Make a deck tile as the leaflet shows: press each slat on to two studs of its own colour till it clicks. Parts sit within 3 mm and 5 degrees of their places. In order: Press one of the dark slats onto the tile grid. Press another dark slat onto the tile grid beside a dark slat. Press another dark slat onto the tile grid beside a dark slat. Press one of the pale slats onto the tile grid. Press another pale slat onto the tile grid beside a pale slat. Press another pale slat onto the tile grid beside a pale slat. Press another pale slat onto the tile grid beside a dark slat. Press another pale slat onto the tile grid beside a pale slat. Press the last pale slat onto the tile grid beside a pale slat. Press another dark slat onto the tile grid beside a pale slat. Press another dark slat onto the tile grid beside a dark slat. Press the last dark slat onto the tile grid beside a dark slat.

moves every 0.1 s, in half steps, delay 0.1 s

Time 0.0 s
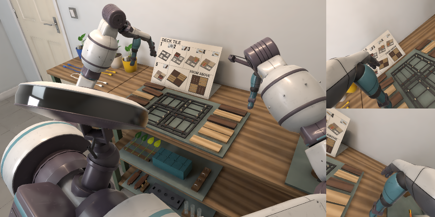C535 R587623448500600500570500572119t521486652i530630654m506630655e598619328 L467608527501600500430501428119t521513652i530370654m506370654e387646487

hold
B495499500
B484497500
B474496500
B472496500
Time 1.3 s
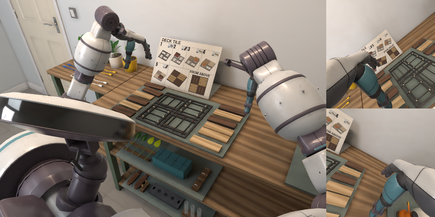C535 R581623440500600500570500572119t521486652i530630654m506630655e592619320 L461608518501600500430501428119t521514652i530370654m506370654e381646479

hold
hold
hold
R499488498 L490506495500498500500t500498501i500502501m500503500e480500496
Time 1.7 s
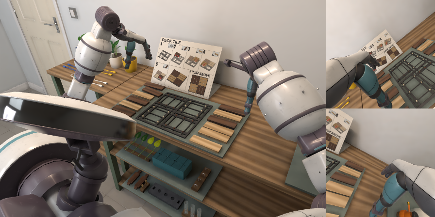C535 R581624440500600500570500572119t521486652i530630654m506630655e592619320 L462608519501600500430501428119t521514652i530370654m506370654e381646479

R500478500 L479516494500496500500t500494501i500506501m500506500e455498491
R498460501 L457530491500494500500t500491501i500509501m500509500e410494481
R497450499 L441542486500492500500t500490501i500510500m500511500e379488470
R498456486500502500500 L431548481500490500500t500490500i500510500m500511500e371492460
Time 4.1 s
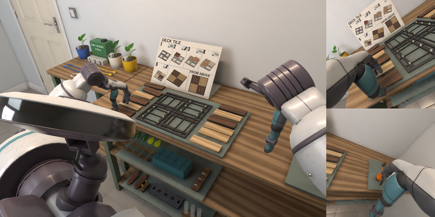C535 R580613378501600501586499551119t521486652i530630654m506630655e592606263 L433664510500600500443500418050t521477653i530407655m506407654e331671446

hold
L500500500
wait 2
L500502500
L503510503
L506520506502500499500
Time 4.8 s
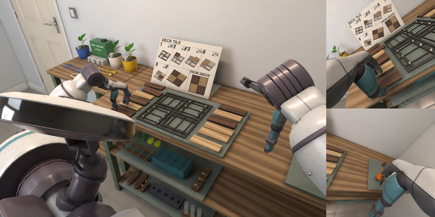C535 R580613378501600500586499551119t521486652i530630654m506630655e592606264 L433665510500600500443500418050t521477653i530407655m506407654e331671446

L506524504
L501524502
L497520497
L496516493
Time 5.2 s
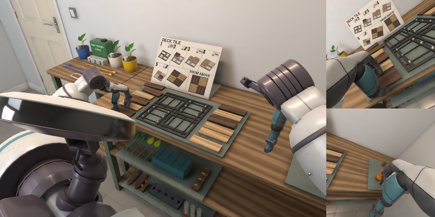C535 R580613378501600500586499551119t521486652i530630654m506630655e592606264 L434669511500600501443501418050t521477653i530407655m506407654e331673444

L491510486
L487504479
L487502481
L492502490m500501500
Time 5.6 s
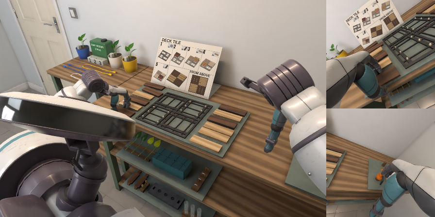C535 R580613378501600500586499551119t521486652i530630654m506630655e592606264 L433672509501600501443501418050t521477653i530407655m506406654e330676441

L500504500500500500500
L504508507502500499500
L504512507
L501514504
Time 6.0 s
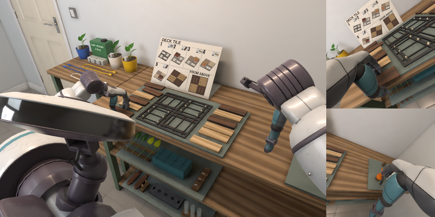C535 R580613378501600500586499551119t521486652i530630654m506630655e592606264 L432672508501600502443502418050t521477653i530407655m506407654e329678440

L500510500
hold
hold
hold
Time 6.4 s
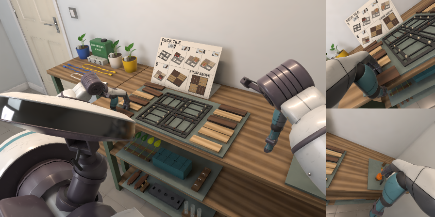C535 R580613378501600500586499551119t521486652i530630654m506630655e592606264 L432674508501600503443503418050t521477653i530407655m506407654e329679439

Lt500496500i500504500m500503500
Lt500495500i500507500m500507500
Lt500495500m500499500
Lt500495500m500498500
Lt500501500i500506500
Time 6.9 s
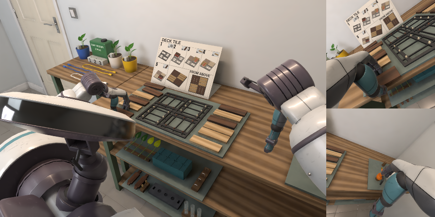C535 R580613378501600500586499551119t521486652i530630654m506630655e592606264 L432674509502600503443503418043t522473653i530410655m506410655e329679439

Lt500498500i500503500m500502500
L500504500t500494499i500506499m500504500
Lt501489498i500508498m500505499
L500498500t501489498i500509498m500504499
L500486500t501488498i500510498m500505499
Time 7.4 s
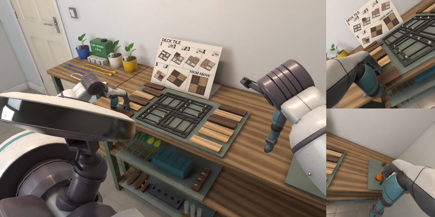C535 R580613378501600500586499551119t521486652i530630654m506630655e592606264 L432674509502600503443503418041t522471653i530411655m506410654e329679439

L500466500
L500446500
L505446503500496500500
L515466506500488500500
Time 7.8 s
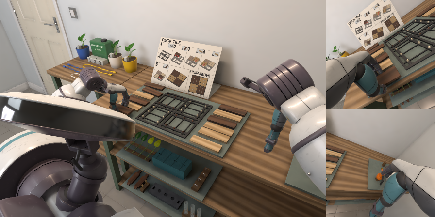C535 R580613378501600500586499551119t521486652i530630654m506630655e592606264 L432666509501600502443503418040t522472653i530412655m506411654e329675442

L528484514499480498500
L540494521499470498500
L547498522500464500500
L547500522500462500500e535456550
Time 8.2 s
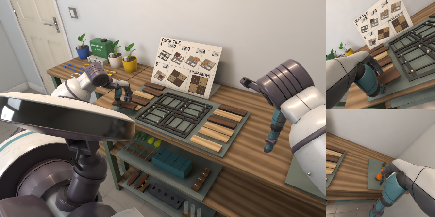C535 R580613378501600500586499551119t521486652i530630654m506630655e592606264 L437663511502600502455503411040t522472653i530412655m506411654e332667449

L547500521500464500500e546472546
L547500522502464499500
L549500522502464499500
L552500523500462500500e585512542
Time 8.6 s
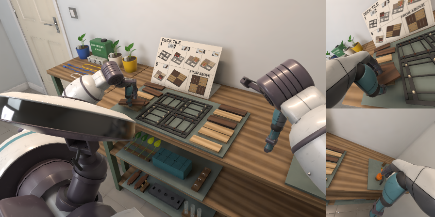C535 R580612378501600500586499551119t521486652i530630654m506630655e592605264 L447663516501600502480502402040t522472653i530412655m506411654e342661459

L554500524500460500500e583496542
L554498524503460501500e579482542
L552498523503462501500e576474539
L544498519503466501500e561470533
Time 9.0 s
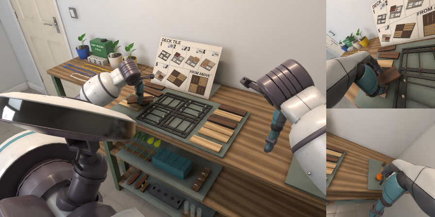C535 R580613378501600500586499551119t521486652i530630654m506630655e592606264 L459663521501600502512502401040t522472653i530412655m506411654e360661468

L539500517500470500500e542450531
L535500516500474500500e527428531
L533498517500474500500e523416531
L532498515500474500500e526416527
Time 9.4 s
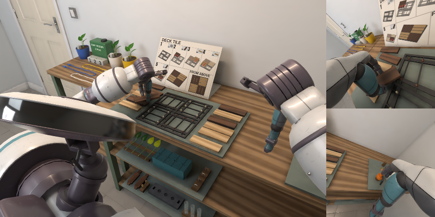C535 R580613378501600500586499551119t521486652i530630654m506630655e592606264 L467663525500600502533502406040t522472653i530412655m506411654e370651475

L533498517501474497500e533420523
L535500518501472497500e540422521
L540500519499470498500e550422519
L542498520500468500500e558420517
